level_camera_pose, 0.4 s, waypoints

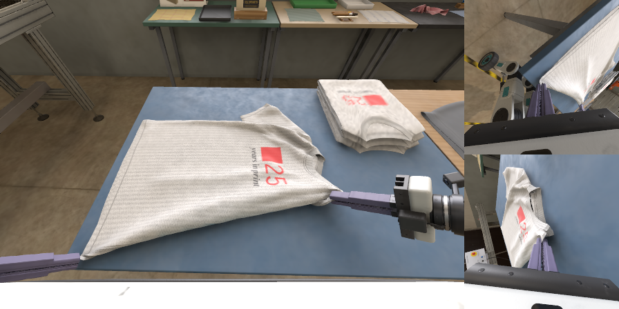R 269 435 191, -65 63 43, 42 77 -49, 3. L -349 450 50, 65 73 21, 27 -49 83, 1. Base. Head 0 53. Camera 484, 0 80 61, 100 0 0
R567609298435563543542577451003 L413612263565573521527451583001 B500500500 E500500

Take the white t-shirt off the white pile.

R567609298435563543542577451005 L413614261565573521527451583001
